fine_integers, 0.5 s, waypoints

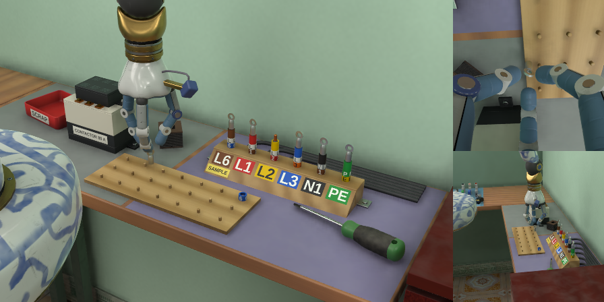R 475 117 769, 0 0 -100, -90 44 0, 19, tips 0 -18 147, 15 8 146, -15 9 147. Base. Camera -151 -544 1243, 69 54 -48, 62 -78 1
47503,11734,76889,16643,-26631,-13,1864,0,-1757,14683,1516,841,14622,-1473,861,14689,0,0,0

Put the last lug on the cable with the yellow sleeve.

47482,11700,74060,16643,-26643,-34,1891,0,-1681,14694,1526,847,14618,-1486,875,14692,3,-2,3
